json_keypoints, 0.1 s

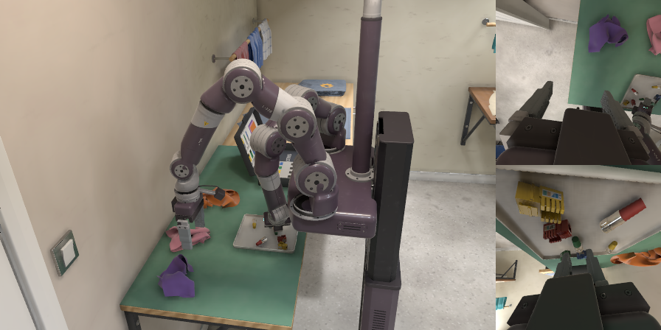R 240 -150 45, 20 -66 -73, 95 30 -1, 30. L 391 269 291, 0 0 -100, 0 -100 0, 94. Base. Camera -45 1204 1040, 24 -85 -47, -97 -24 -6
{"right": {"points": [216.5, -71.4, 132.2, 216.2, -157.7, 45.1, 264.2, -142.7, 44.5]}, "left": {"points": [391.1, 269.3, 410.9, 390.9, 212.1, 291.0, 390.9, 326.1, 290.8]}, "base": [0.0, 0.0, 0.000]}

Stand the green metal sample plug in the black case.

{"right": {"points": [216.6, -71.9, 115.9, 216.3, -158.0, 28.6, 264.3, -142.9, 28.0]}, "left": {"points": [391.1, 269.3, 410.7, 391.0, 212.3, 290.7, 391.0, 326.3, 290.7]}}
